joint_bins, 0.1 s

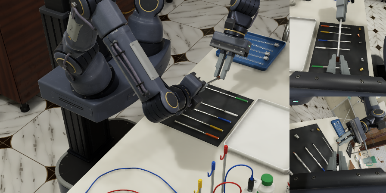R joints -3 33 -24 99 59 83 158, 459 -123 117, -1 94 -35, 40 32 86, 6. L joints 30 51 67 101 -38 50 -43, 458 -6 85, 0 -63 -77, -100 -1 0, 9. Torso joints 399. Camera 938 -1023 896, -47 62 -62, 82 57 -5

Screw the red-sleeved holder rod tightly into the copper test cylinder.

128 128 128 128 128 128 128 46 128 128 128 128 128 128 128 0 128
